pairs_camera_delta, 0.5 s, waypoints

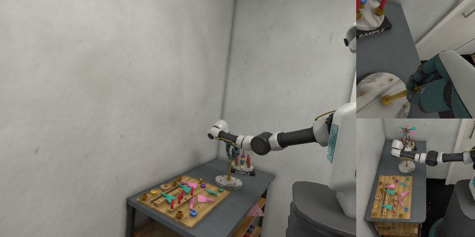R 337 249 1318, -9 99 13, 97 6 22, 1, tips 15 39 124, 24 53 125, 5 57 124, -10 43 56, -22 42 51. Base. Camera 545, 9 -99 -12

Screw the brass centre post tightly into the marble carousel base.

position x=+3 y=+2 z=-2 rotation rx=+1.4 ry=-17.8 rz=-2.0 grip=+7 thumb thumb_x=+0 thumb_y=-3 thumb_z=+0 index index_x=+0 index_y=+4 index_z=+0 middle middle_x=+0 middle_y=+3 middle_z=+0 ring ring_x=+0 ring_y=+0 ring_z=+0 little little_x=+0 little_y=+0 little_z=+0 | base forward=+0 left=+0 turn_left=+0.0
